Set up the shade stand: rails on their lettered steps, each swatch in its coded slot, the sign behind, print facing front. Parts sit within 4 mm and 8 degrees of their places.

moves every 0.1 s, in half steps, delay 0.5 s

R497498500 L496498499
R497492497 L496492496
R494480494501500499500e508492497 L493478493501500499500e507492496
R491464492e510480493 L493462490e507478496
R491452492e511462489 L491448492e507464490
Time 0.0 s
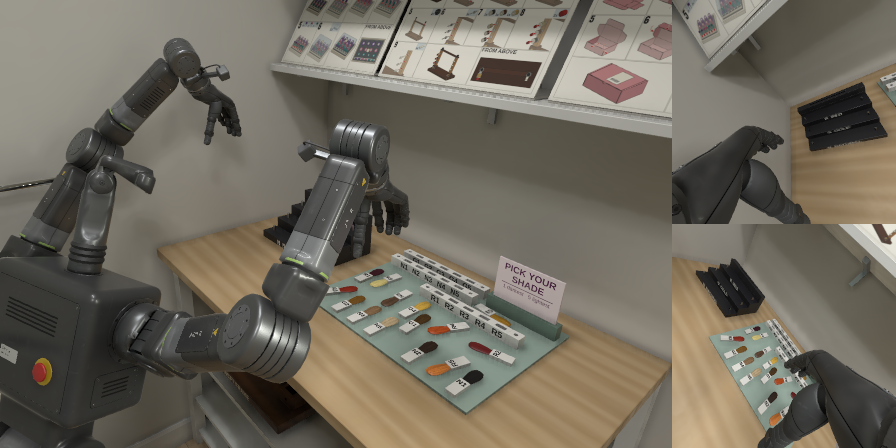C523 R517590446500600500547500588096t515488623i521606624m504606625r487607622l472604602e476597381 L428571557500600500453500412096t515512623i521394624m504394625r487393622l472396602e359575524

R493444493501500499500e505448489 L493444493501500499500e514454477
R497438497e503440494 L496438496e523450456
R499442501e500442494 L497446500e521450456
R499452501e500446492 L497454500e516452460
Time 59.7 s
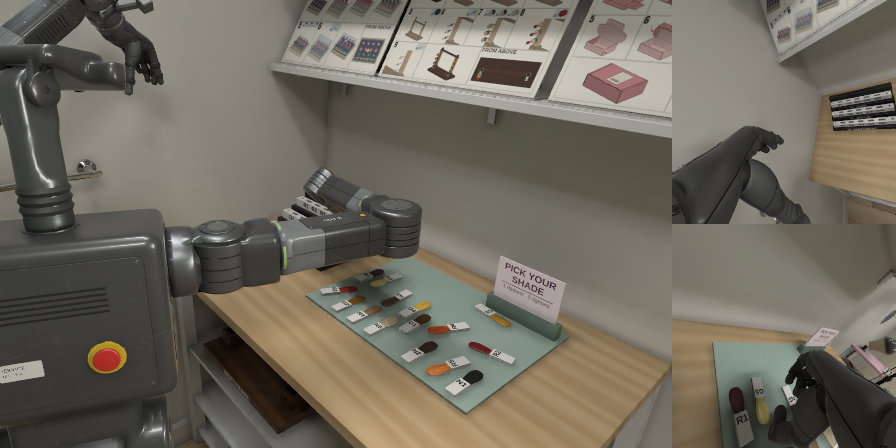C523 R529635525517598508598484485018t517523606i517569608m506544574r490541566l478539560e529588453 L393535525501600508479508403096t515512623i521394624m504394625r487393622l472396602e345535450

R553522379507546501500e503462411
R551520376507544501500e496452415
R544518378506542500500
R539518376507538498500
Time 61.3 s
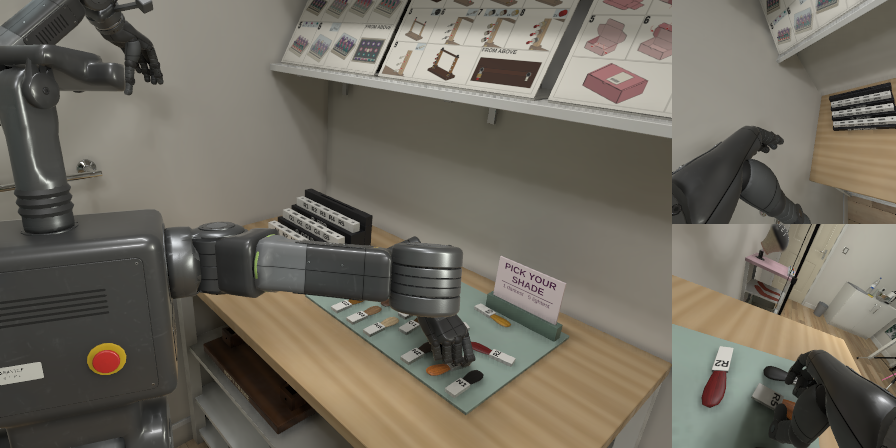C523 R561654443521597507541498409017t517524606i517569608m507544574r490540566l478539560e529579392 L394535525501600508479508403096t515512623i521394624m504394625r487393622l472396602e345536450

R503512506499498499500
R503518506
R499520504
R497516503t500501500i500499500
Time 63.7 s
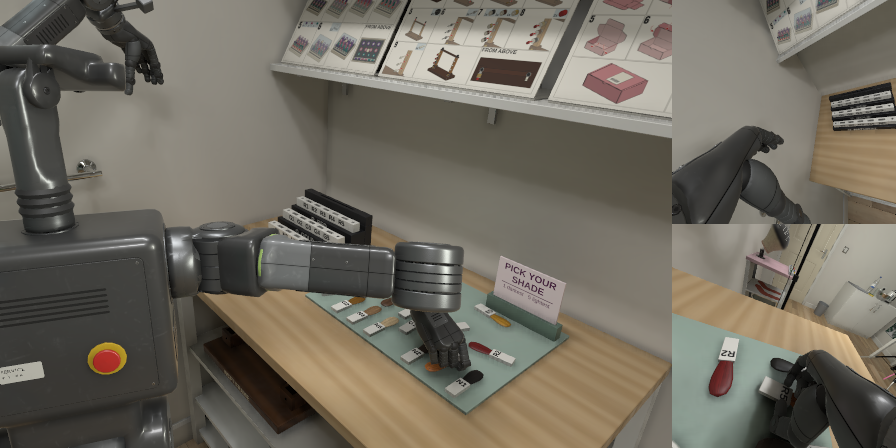C523 R561659446522597507541497409010t518529606i518564608m506543567r490540559l479540554e531581396 L394535525501600508479508403096t515512623i521394624m504394625r487393622l472396602e345536450

hold
hold
Rr500502499
R499498501
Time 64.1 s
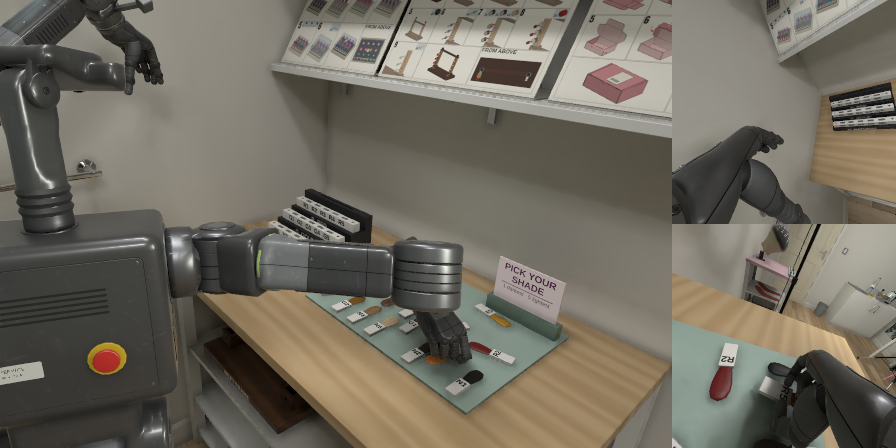C523 R561655446522597507541497409010t518529606i518564608m506544563r490541557l478541551e530579395 L394535525501600508479508403096t515512623i521394624m504394625r487393622l472396602e345535450

R499498504
hold
hold
R497498500
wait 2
R493484513497494503500e503506506
R488472530496486507500
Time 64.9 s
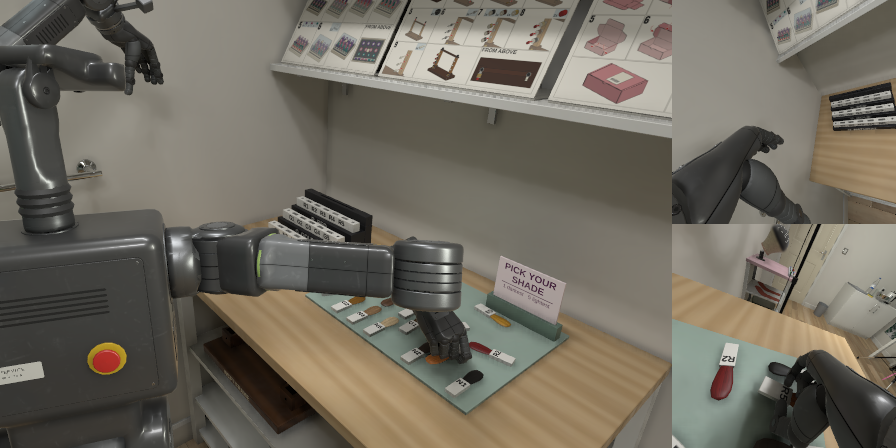C523 R561655446522597507541497409010t518529606i518564608m506545563r490543556l478542551e531579395 L394535525501600508479508403096t515512623i521394624m504394625r487393622l472396602e345535450

R478466557493472513500
R470470577490458516500
R465470594485448519500
R463472598482442521500e514484575
R465474597479438519500e510480579
R464476591478436517500e505480578
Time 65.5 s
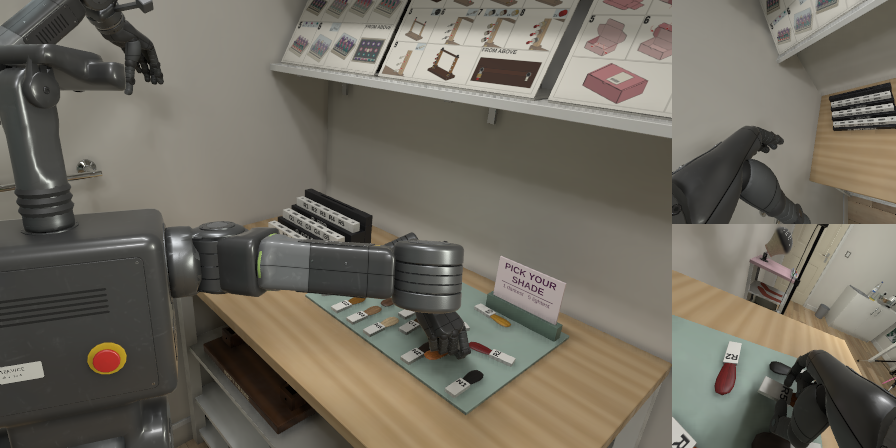C523 R560653449519598507545497411010t518529606i518564608m506545563r490543556l478542551e531580396 L394535525501600508479508403096t515512623i521394624m504394625r487393622l472396602e345535450

R466478587475438514500e504494576
R466480584475438512500e502508575
R466480584473438510500e501518571
R467480580472438506500e498524571
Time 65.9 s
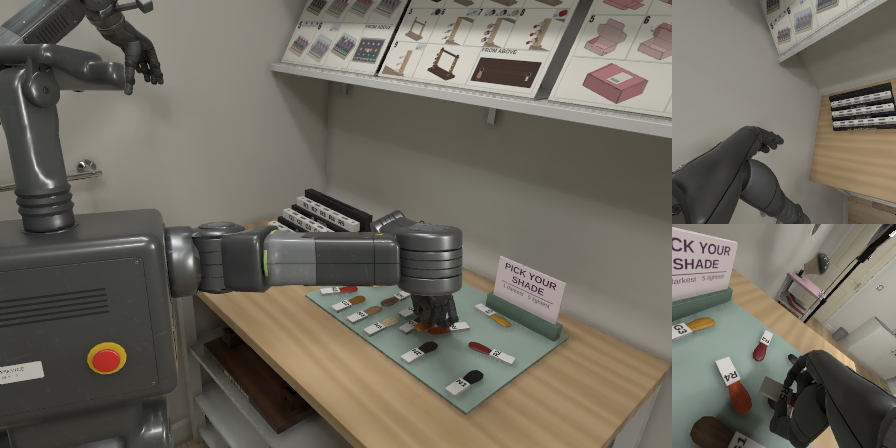C523 R553647465505600501572497430010t518529606i518564608m506545563r490543556l478542551e533578408 L394535525501600508479508403096t515512623i521394624m504394625r487393622l472396602e345535450

R467480577472438503500
R464480574473438499500
R464482571473438496500
R464482574473436493500
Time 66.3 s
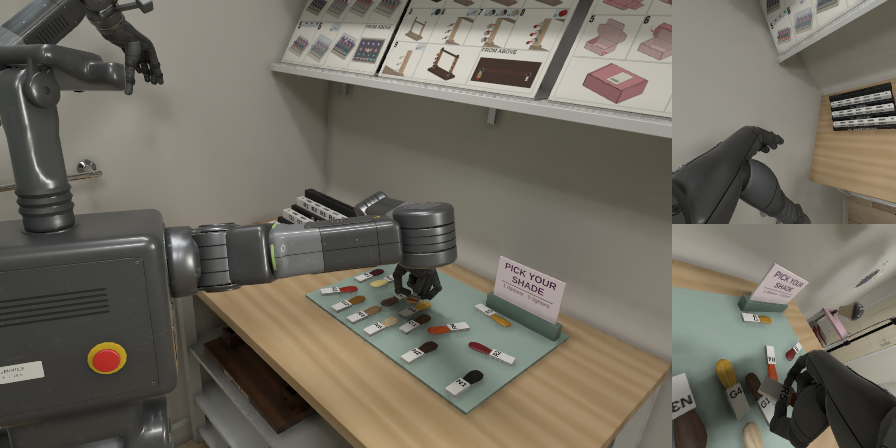C523 R546643483498599484595497468010t518529606i518564608m506545563r490543556l478542551e534576423 L393535525501600508479508403096t515512623i521394624m504394625r487393622l472396602e345535450

R464482571473436490500
R464484568474438486500
R463484570476438485500
R463482567479438482500
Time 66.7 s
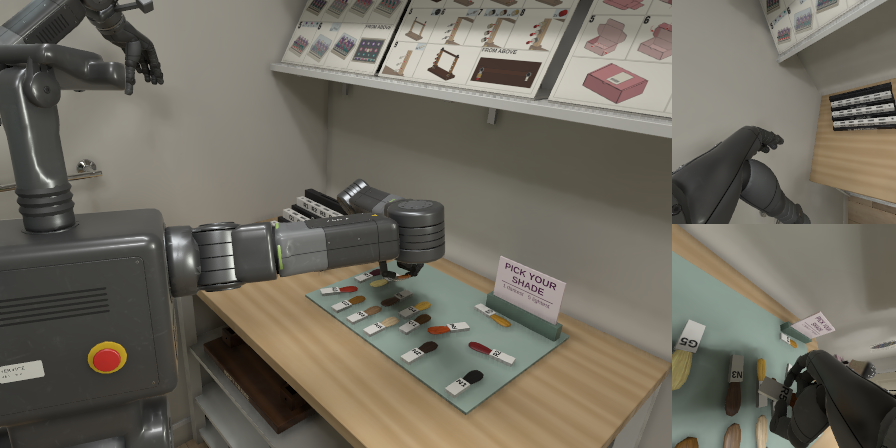C523 R540639497506594465599498510010t518529606i518564608m506545563r490543556l478542551e533581436 L394535525501600508479508403096t515512623i521394624m504394625r487393622l472396602e345535450

R463482567481436479500
R464482566483436478500
R464482566484438476500
R464482566487438473500
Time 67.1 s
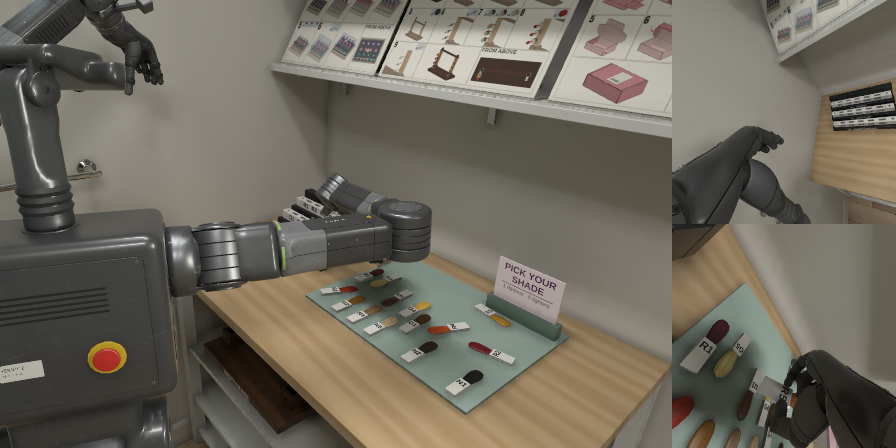C523 R534636512529585455585498552010t518529606i518564608m506545563r490543556l478542551e530587448 L393535525501600508479508403096t515512623i521394624m504394625r487393622l472396602e345535450

R461484566491436472500
R463484564494436472500t499507496
R463482567497436472500
R466480570500438472500
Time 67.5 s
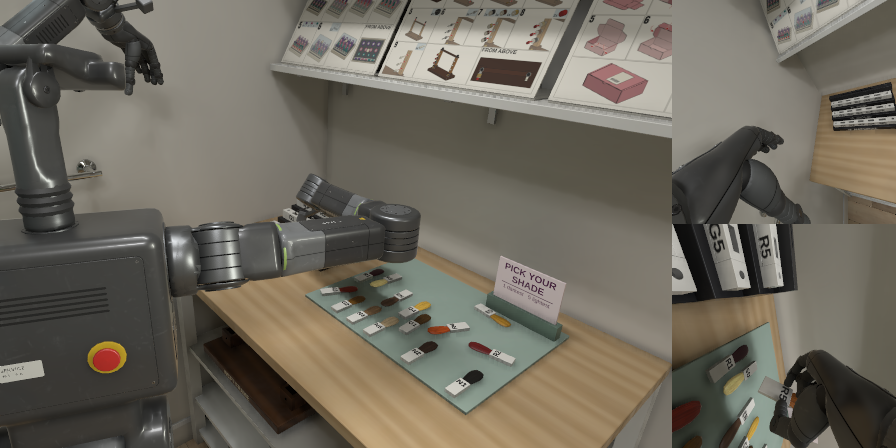C523 R528633526558573463555498583010t518529606i518564608m506545563r490543556l478542551e527591456 L393535525501600508479508403096t515512623i521394624m504394625r487393622l472396602e345535450

R466480573504438473500
R466480575507438473500
R466480578510438473500
R467482582511440474500
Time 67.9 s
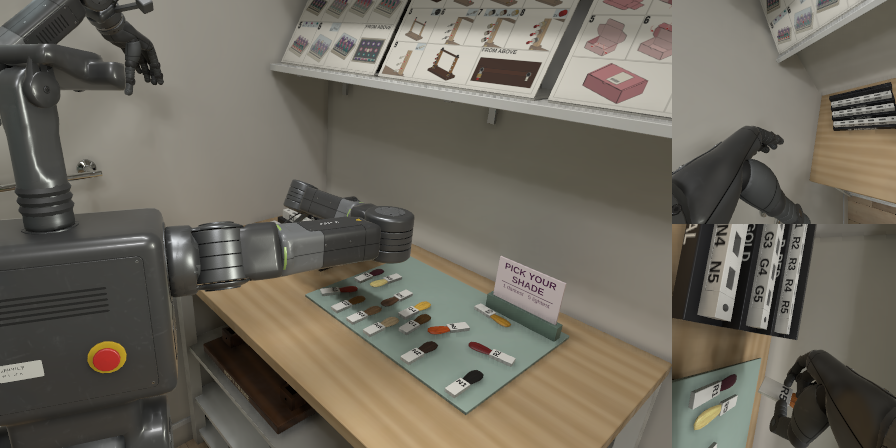C523 R521629541581557489515499599010t518529606i518564608m506545563r490543556l478542551e525594459 L393536525501600508479508403096t515512623i521394624m504394625r487393622l472396602e345535450

R477488578511448480500
R492498568511460486500e497500506
R508506547507474493500
R516510527
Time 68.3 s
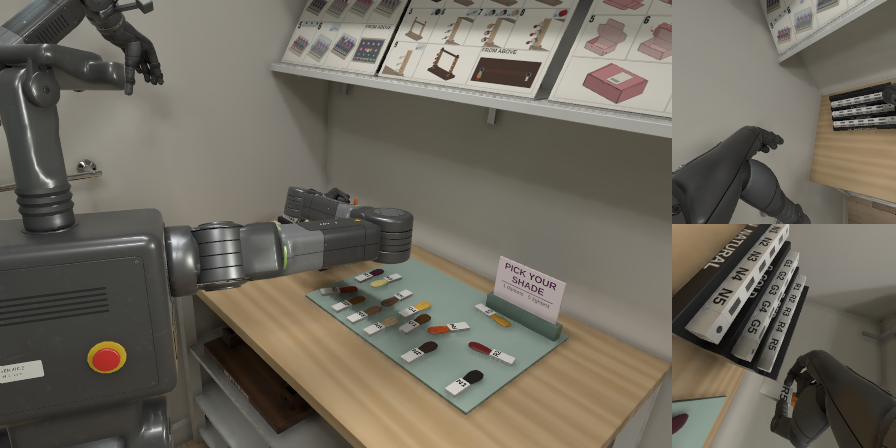C523 R514625557588540525473499596010t517530606i518565608m506545563r490543556l478542551e525594459 L393535525501600508479508403096t515512623i521394624m504394625r487393622l472396602e345535450

R513508510500496500500
hold
hold
R500496497501500501500
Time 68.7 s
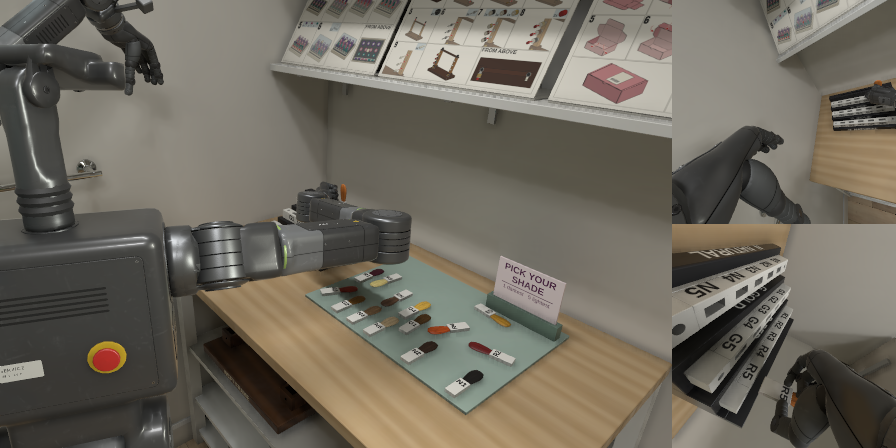C523 R509622574578524557441499581010t517530606i518565608m506545563r490543556l478542551e524595461 L393536525501600508479508403096t515512623i521394624m504394625r487393622l472396602e345535450

hold
hold
hold
hold
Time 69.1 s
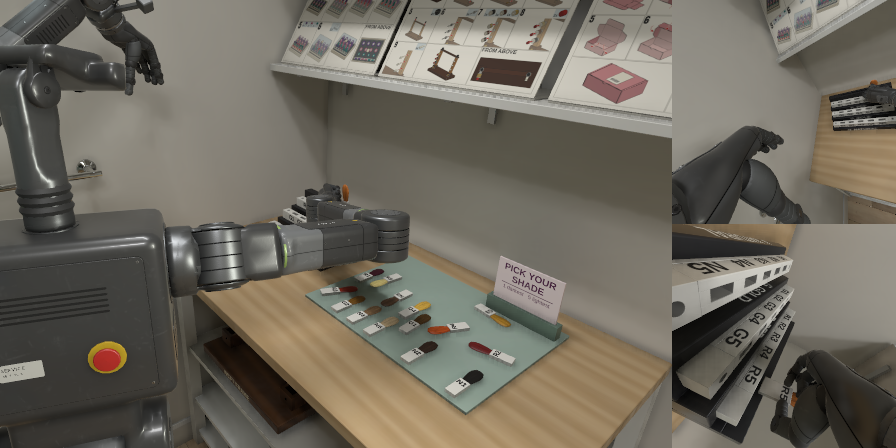C523 R511624578575523562436499577010t517530606i518565608m506545563r490543556l478542551e524595461 L393535525501600508479508403096t515512623i521394624m504394625r487393622l472396602e345535450

hold
R500496494
R500494494
hold
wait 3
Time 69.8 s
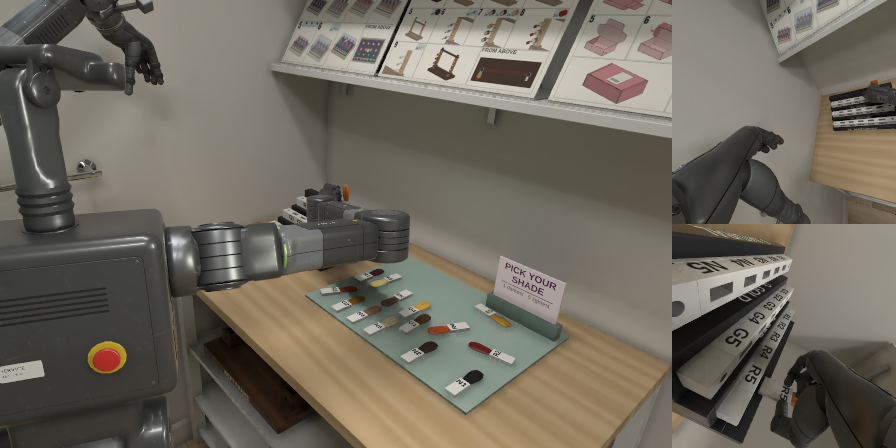C523 R511624578575523562436499577010t517530606i518565608m506545563r490543556l478542551e524595461 L393535525501600508479508403096t515512623i521394624m504394625r487393622l472396602e345535450

R496498496503500500500
R493498496503498500500
R494502497
R497502497
R499506499
R499506499
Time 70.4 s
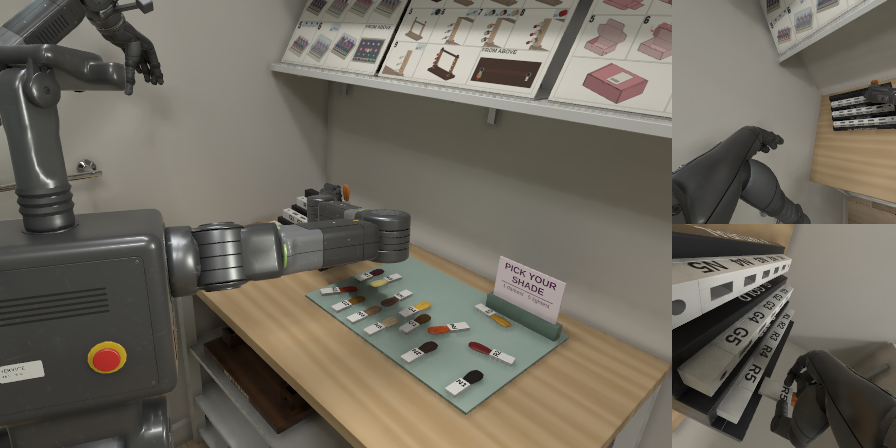C523 R512624578575523562436499577010t517530606i518565608m506545563r490543556l478542551e524595461 L393535525501600508479508403096t515512623i521394624m504394625r487393622l472396602e345535450

R499506499
R499506496
R499510496
R499496499500500500500
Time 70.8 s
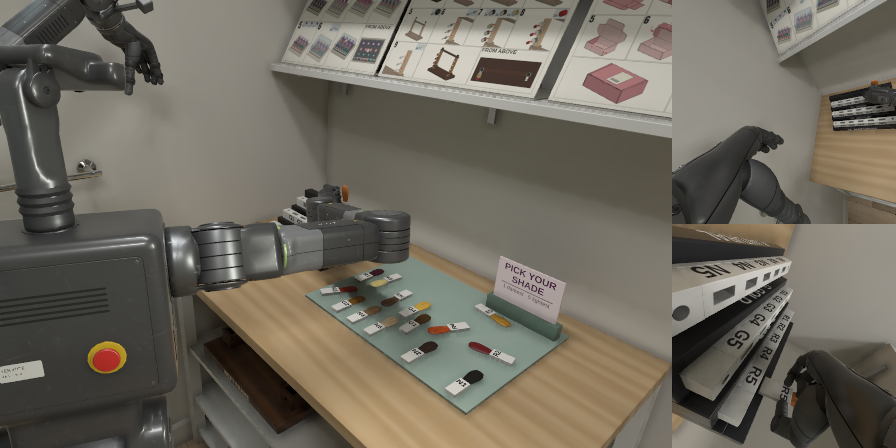C523 R511625578574522563436498577010t517530606i518565608m506545563r490543556l478542551e524595461 L393535525501600508479508403096t515512623i521394624m504394625r487393622l472396602e345535450

R500486500
hold
hold
hold
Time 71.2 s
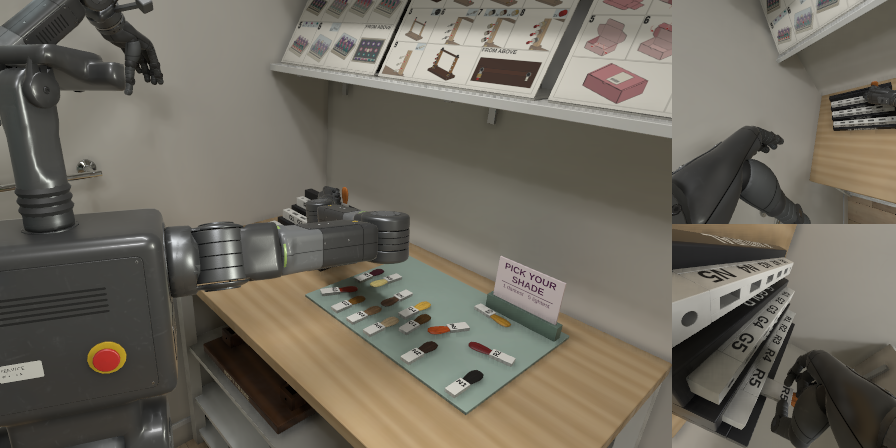C523 R511626578574522563436497577010t516530606i517565608m506545563r490543556l478542551e524596461 L393535525501600508479508403096t515512623i521394624m504394625r487393622l472396602e345535450

hold
R500492497501500501500
R499488496
R499482496
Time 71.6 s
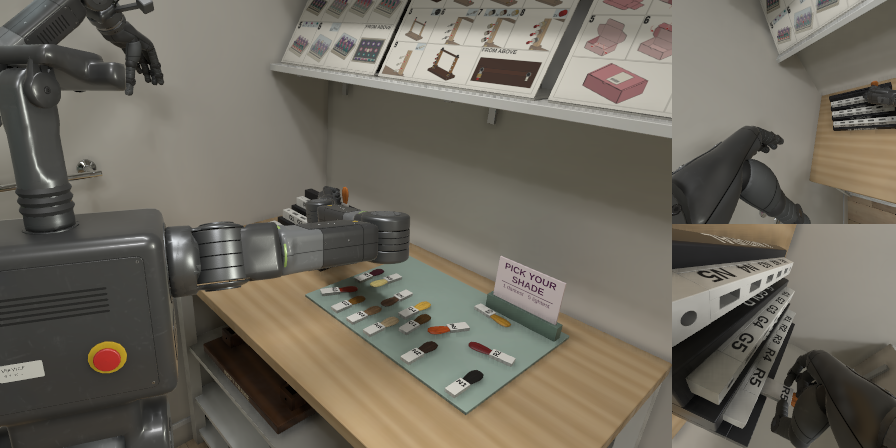C523 R511626578574522563436497577010t517530606i517565608m506545563r490543556l478542551e524596461 L393536525501600508479508403096t515512623i521394624m504394625r487393622l472396602e345535450

R499482496
hold
Rt501506498
R499496499
